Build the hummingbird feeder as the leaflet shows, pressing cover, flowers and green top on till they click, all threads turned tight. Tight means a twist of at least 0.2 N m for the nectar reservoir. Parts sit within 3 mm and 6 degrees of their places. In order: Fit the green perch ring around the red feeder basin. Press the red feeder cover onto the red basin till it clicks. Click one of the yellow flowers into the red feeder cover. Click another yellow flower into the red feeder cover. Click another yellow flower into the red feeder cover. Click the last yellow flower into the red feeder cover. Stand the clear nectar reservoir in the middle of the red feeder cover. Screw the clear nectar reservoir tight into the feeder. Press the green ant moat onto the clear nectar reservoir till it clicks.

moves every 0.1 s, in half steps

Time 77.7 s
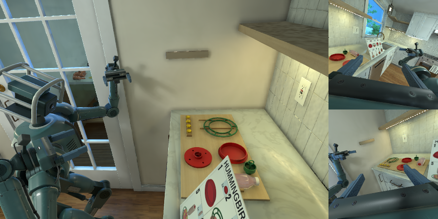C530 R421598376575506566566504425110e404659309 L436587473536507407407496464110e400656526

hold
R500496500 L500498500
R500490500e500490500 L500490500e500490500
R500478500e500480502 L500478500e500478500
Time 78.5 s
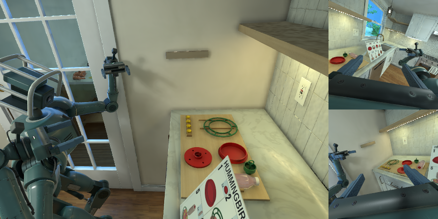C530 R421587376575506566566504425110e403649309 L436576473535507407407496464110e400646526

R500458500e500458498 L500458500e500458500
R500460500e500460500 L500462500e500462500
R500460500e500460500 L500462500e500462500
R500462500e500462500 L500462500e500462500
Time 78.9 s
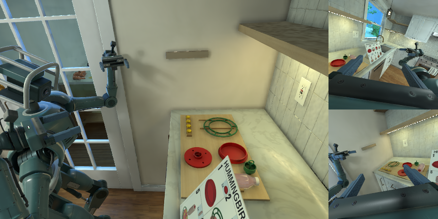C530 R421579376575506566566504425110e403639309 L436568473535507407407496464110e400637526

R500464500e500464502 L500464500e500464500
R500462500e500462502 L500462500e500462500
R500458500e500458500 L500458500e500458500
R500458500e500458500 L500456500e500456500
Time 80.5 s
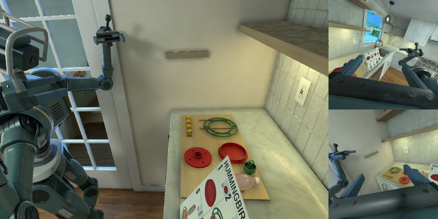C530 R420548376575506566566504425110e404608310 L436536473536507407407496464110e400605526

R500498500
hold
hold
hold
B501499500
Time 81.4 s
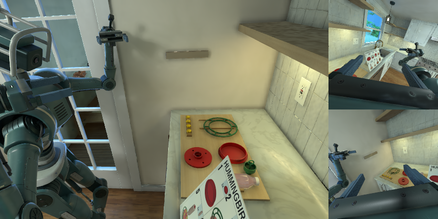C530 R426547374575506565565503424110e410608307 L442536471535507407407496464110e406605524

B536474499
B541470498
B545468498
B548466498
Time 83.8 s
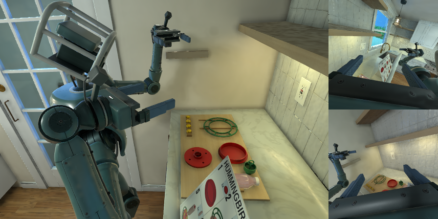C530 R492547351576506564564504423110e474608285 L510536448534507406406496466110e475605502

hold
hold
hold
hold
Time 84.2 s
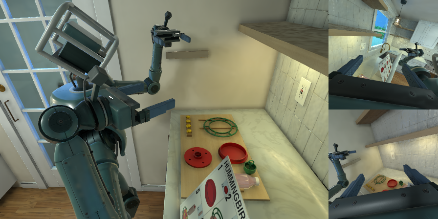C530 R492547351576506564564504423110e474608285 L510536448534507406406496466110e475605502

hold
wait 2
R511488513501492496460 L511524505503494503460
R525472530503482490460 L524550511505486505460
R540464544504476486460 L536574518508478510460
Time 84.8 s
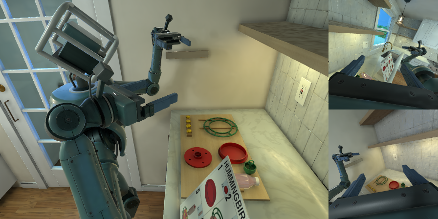C530 R494545353574504567567503426105e474608285 L512540449537509407407495463101e473609503

R547460554505470483460 L545592525509472513460
R551464562509470482460 L547600525511470511460e463558513
R554472567515470483460 L547602525511470511460
R556484567520470487460 L547600525511470513460
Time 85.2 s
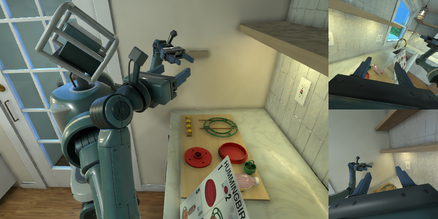C530 R507537367555491583583497444064e474608285 L523563455556521420419491442061e465621507

R554494567524472490460 L547600525511470513460
R549504563527474493460 L546600527511470513465e465542505
R544514560530476498466 L545600527511470513500e467540499
R539524554532480503500 L545600527511470513500e468536497
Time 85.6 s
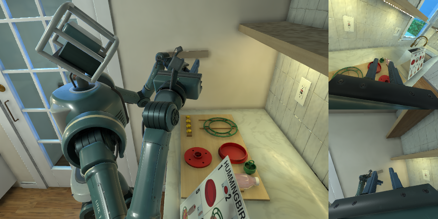C530 R517537380539474588591500459033e476608286 L532582460568531434433489426029e457630508

R533528546531484507500 L545600527511470511500e470532496
R526534540532486511500 L544600529511470511500e475530493
R524536534531488515500 L544598529511470513500e480528490
R523540531531490517500 L544600529511470513500e485524486
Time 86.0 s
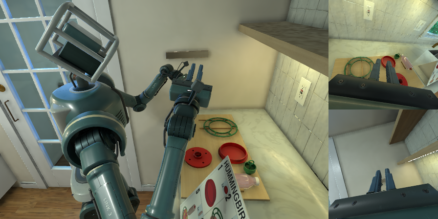C530 R524545391531454583595516473012e480614290 L542607467578545456455491411017e451637507

R523544531530492521500 L543600526511470513500
R526552534524494525500 L540598528511470513500
R534560541518496526500 L540598530511470511500
R550564551502502521500 L540600528511470511500
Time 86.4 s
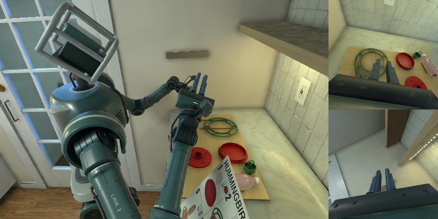C530 R530557399536444575592536483012e484615293 L551629473581555479477496403017e449642503

R563564559485506517500 L537598525509472511500
R567560560473508509500 L522576517506482508500
R567558558465510505500 L509554507
R566562555464510504500 L503528505
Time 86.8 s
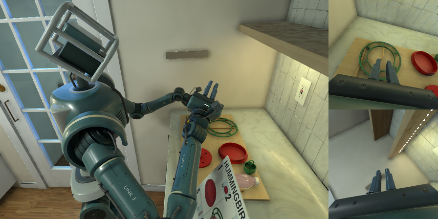C530 R544570412545460580587540471012e495609299 L557646476579561492491500400017e448645498

R562566552463508506500 L501508502500498500500
R555574550462506508500
R547580546464506511500
R540586542464506511500
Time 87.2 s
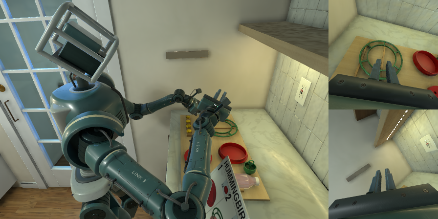C530 R557586423551485585583535456012e504597305 L557647477579561493492500400017e448646498

R534590536463506513500
R529594529465508513500
R523596521465508513500
R519598514465508513500
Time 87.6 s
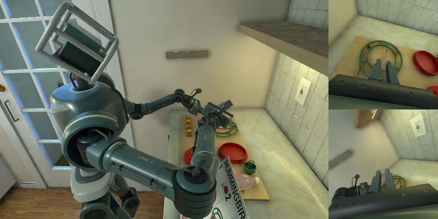C530 R563606430555512582577529444012e511586314 L557647477579561493492500400017e448646498

R516596509466508511500
R512596501466508511500
R508594492466510511500
R506590485466510511500
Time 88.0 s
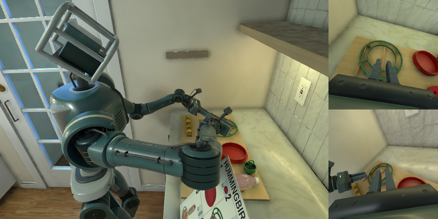C530 R566627430559537572571519432012e515578323 L557647477579561493492500400017e448646498

R504588478466510511500
R501584473466510511500
R500580471466510509500e510484540
R499562473473508507500e507498527
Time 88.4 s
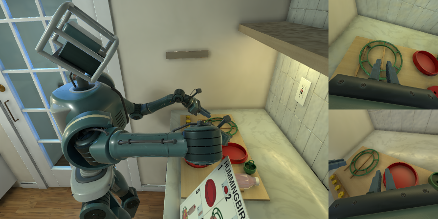C530 R567645424560558555565506424012e517572333 L557647477579560493492500400017e448646498

R496544478480506505500e505504518
R497522487489504503500e502504507
hold
hold
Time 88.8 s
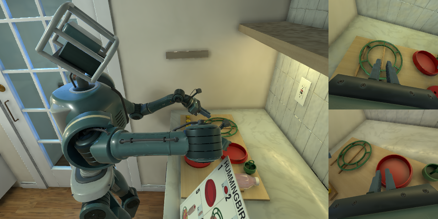C530 R567651421560564548562500422012e518573335 L557647477579561493492500400017e448646498

hold
hold
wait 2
R518514511e506522508
R532530519e510540515
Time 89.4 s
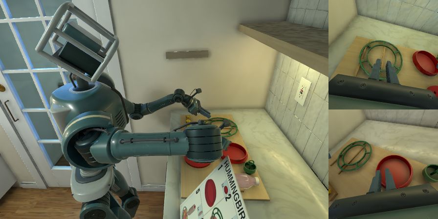C530 R568652422560564548562500422012e518575335 L557647477579560493492500400017e448646498

R532544519 L500502500
R523546515
R509542513
R499532512
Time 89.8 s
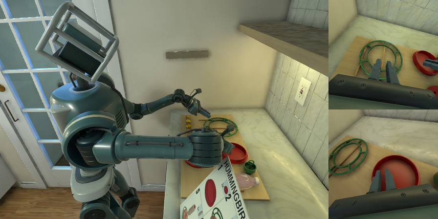C530 R573661425560565548562500422012e520584340 L557647477579560493492500400017e448646498

R493516517
R490504520
R489500524
R489500524
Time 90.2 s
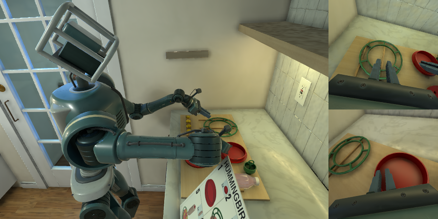C530 R571663430560564548562500422012e521586344 L557647477579561493492500400017e448646498

R490500522
R489500524
R489500524
R492500523
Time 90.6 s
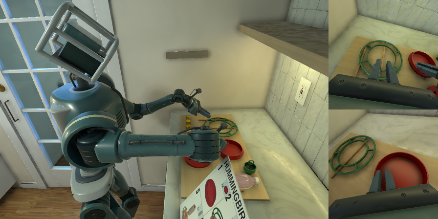C530 R569664435560564548562500422012e521587348 L557647477579561493492500400017e448646498

R494500513
hold
R501492496
R503482490
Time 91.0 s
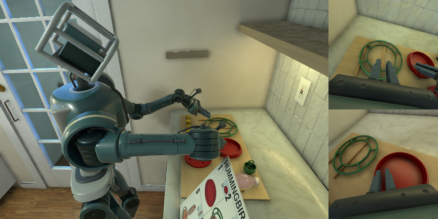C530 R568663436560564548562500422012e521586349 L557647477579561493492500400017e448646498

R503468490
R494458492
R465458482
R437468466
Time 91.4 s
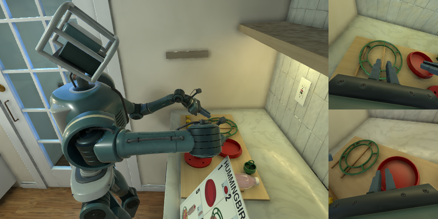C530 R565655434560564548562500422012e521580344 L557647477579560493492500400017e448646498

R425478457
R421486455498500501500
R419492457
R417492456
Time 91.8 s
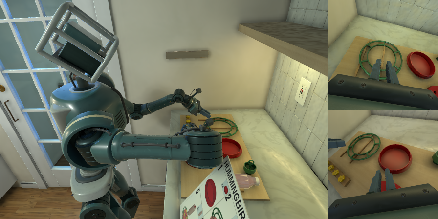C530 R548651424559565547562500422012e518578333 L557647477579560493491500400017e448646498

R417492454
R423492456
R439496467
R456498478
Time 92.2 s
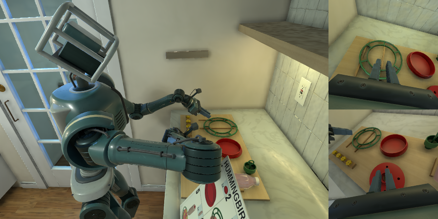C530 R532650415559565547562500422012e516579325 L557647477579560493491500400017e448646498

R478500488
hold
hold
hold
hold
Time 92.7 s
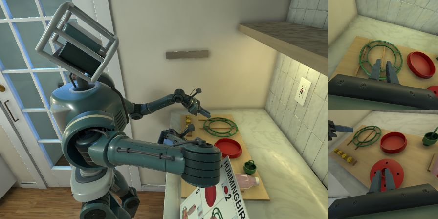C530 R529650414559565547562500422012e515580324 L557647477579561493492500400017e448646498

L496534499
L492566500500498500500
L494574500
L498560501
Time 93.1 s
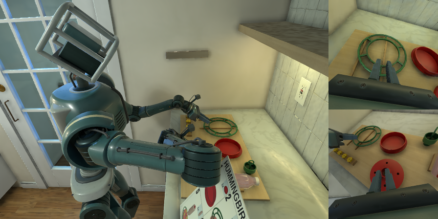C530 R529650414559565547562500422012e515580324 L556658477579561494492500400017e443649497

L498544499
L498528499
hold
L500504500
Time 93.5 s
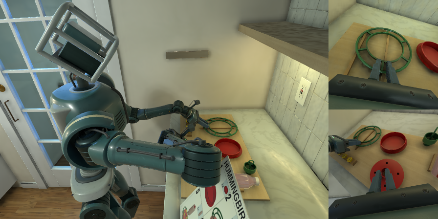C530 R529650414559565547562500422012e515580324 L555665476579560494492500400017e441651496

hold
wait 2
L500500500500500500483
hold
hold
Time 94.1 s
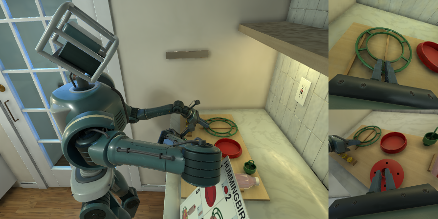C530 R529650414559565547562500422012e515580324 L555665476579560494492500400006e441651496

hold
hold
hold
L500492500e502502494
L500480500
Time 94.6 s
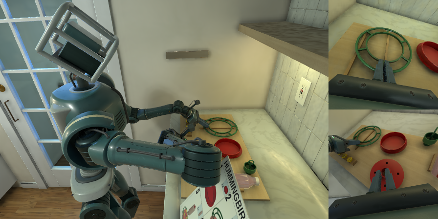C530 R529650414559565547562500422012e515580324 L555664476579561494492500400005e441651495

L502462486501504498500
L502446461501514498500
L503450437500524500500
L504464418500530500500
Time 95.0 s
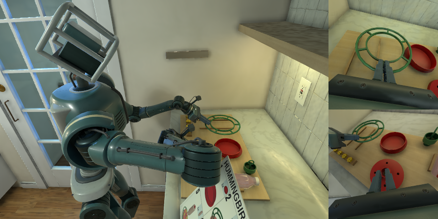C530 R529650414559565547562500422012e515580324 L556655469579560486483500402005e445648496

L503478407500532500500
L503482405500534500500
L503482407500536500500
L503484407500536500500
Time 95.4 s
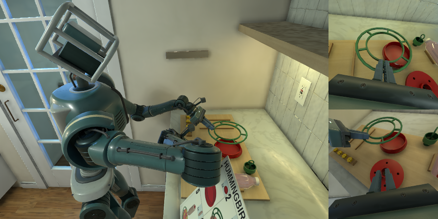C530 R529650414559565547562500422012e515580324 L557650448572561467458500409005e452645493

L501492421498528499500
L500502446498518499500
L499508473500510500500
L501506490500504500500
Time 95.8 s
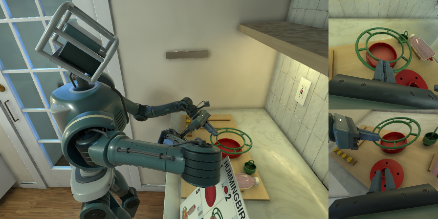C530 R529650414559565547562500422012e515580324 L557650436566561456445500417005e457644490

hold
hold
hold
hold
L496506505
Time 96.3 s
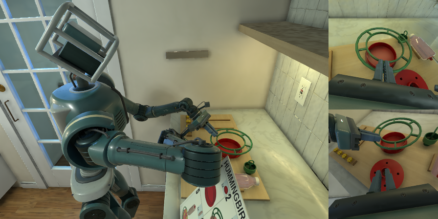C530 R529650414559565547562500422012e515580324 L557651436566561456444500417005e457644489

L495512509
L495516511
L495516509
L496522505
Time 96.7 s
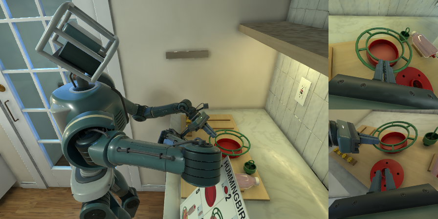C530 R529650414559565547562500422012e515580324 L556654438566560455444500417005e455645491

L498528501e489512493
L499528502
L500520500
L500516500
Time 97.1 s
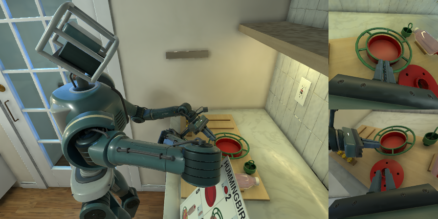C530 R529650414559565547562500422012e515580324 L555659438566560455444500417005e453647490

L500514500
L500514500
L500514500
L500514500
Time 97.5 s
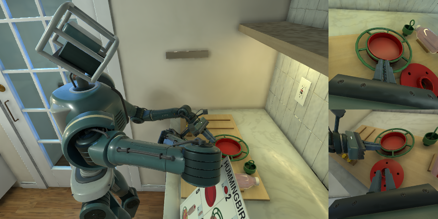C530 R529650414559565547562500422012e515580324 L556663438566561455444500417005e452647489

L500514500
hold
hold
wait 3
R500500500499498502540 L500500500500500500512
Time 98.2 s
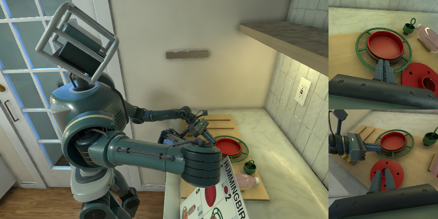C530 R529650414559565547562500422012e515580324 L555664438566560455444500417005e451648489

R500500500499498502540
R500500500500500500540
R500500500500502500535
hold
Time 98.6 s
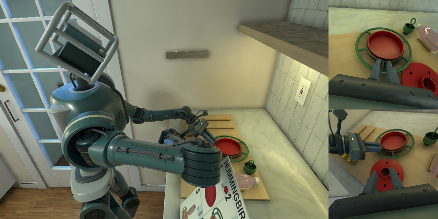C530 R529650414559566547562500422039e515579324 L555664438566560455444500417017e451648489

hold
hold
hold
L499494502
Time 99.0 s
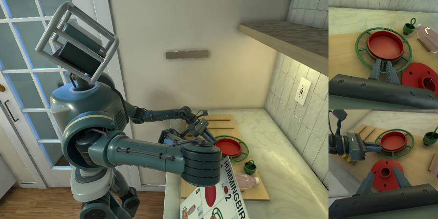C530 R529650414559566547562500422056e515579324 L555664438566560455444500417017e451648489

L498484501
L495466503
L495450503
L495434503
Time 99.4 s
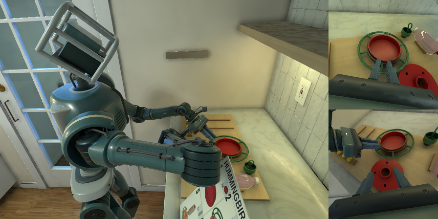C530 R529650414559566547562500422056e515579324 L555657438566560456444500417017e452646491

L495426503500502500500
L498430501
L498446501
L498468499
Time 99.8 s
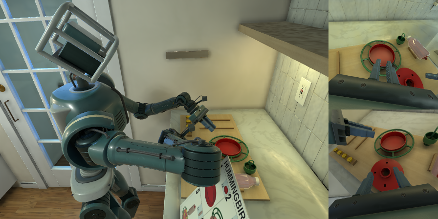C530 R529650414559566547562500422056e515579324 L554643439566560455444500417017e457642493

L500488500
hold
L500500500
hold
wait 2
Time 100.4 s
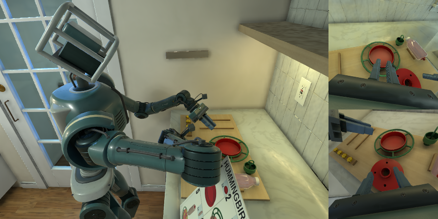C530 R529650414559566547562500422056e515579324 L554641439566560455444500417017e457641493

R519520514499498496500e509508521 L484502514500500500514
R534542526 L466506532502502501500e469512523
R527550522499500498500 L449510550501504502500
R514548510 L436510561501504502500
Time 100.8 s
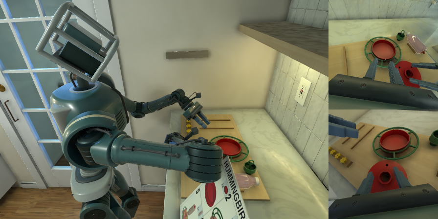C530 R534658418560565547563498422056e517583329 L545642447564561454442500418031e451643498

R504534501501500498500 L431510564501504502500
R501522498e501526498 L431510564501506502500
R500512500e497520495 L431510564501506502500
L433510563501504502500
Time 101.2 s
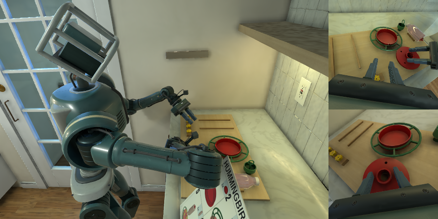C530 R534663418560564547563498422056e518589329 L530644461562563453440500420031e435644510

L447508550502504501500
L464508532
L483504516
hold
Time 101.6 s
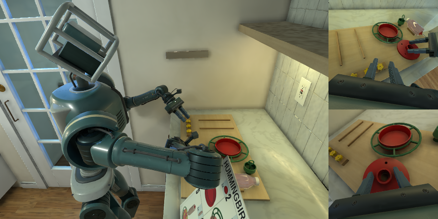C530 R534663418560564547563498422056e518589329 L523646467561563452438500421031e425642516

hold
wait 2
R500500500500500500473
hold
hold
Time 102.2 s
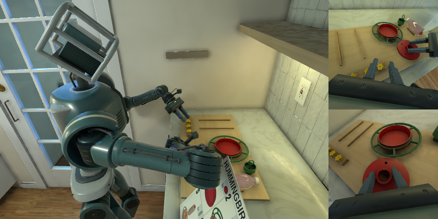C530 R534663418560564547563498422043e518589329 L523646467561563452438500421031e425642516

hold
hold
hold
R498492499
R492478498
